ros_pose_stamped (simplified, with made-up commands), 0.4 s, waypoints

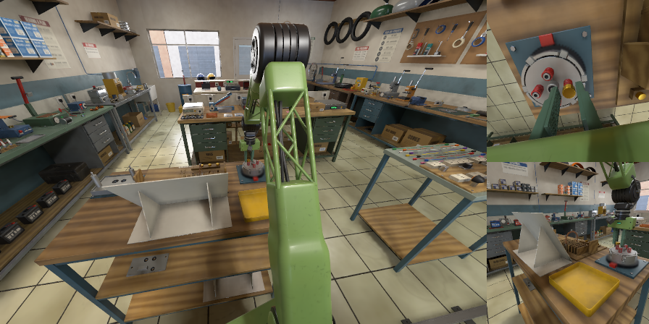R 788 -180 96, 1 2 -100, 14 99 2, 28. Base. Head -22 32. Camera 23 161 623, 78 -31 -54, -37 -93 0
pose: {position: {x: 0.7884, y: -0.1802, z: 0.0961}, orientation: {x: 0.072, y: 0.997, z: 0.012, w: 0.003}}
gripper: {position: 0.0276}
base: {forward: 0.0000, left: 0.0000, turn_left: 0.000}
head: {pan: -0.381, tilt: 0.565}

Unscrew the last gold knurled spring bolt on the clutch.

pose: {position: {x: 0.7884, y: -0.1799, z: 0.0961}, orientation: {x: 0.071, y: 0.997, z: 0.012, w: 0.003}}
gripper: {position: 0.0008}
base: {forward: 0.0000, left: -0.0001, turn_left: 0.000}
